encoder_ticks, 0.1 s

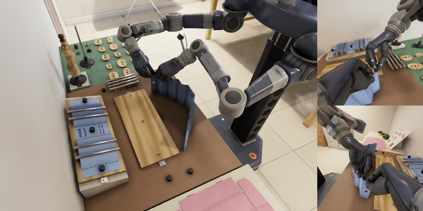R joints 35 81 -76 42 124 -102 -60, 524 -202 135, -45 17 -88, 17 98 11, 0, tips 15 42 124, 21 51 126, 3 53 124, -13 47 122, -27 50 109. L joints -4 75 -81 90 27 -83 110, 490 -173 134, 17 -44 -88, -98 -17 -10, 0, tips 16 -43 124, 21 -55 125, 4 -51 125, -13 -48 121, -27 -49 109. Torso joints 490. Base. Camera 812 565 790, -26 -62 -74, -92 39 -1
2449,2974,1179,2527,3460,885,1370,0,15,42,124,21,51,126,3,53,124,-13,47,122,-27,50,109,2001,2899,1122,3077,2352,1108,3296,0,16,-43,124,21,-55,125,4,-51,125,-13,-48,121,-27,-49,109,490,0,0,2048

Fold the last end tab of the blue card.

2526,2962,1165,2626,3474,979,1460,0,21,74,107,19,29,115,5,42,118,-13,47,122,-27,49,110,2000,2898,1122,3076,2350,1104,3300,0,18,-75,106,19,-34,115,5,-40,120,-13,-48,121,-27,-50,109,491,0,0,2048
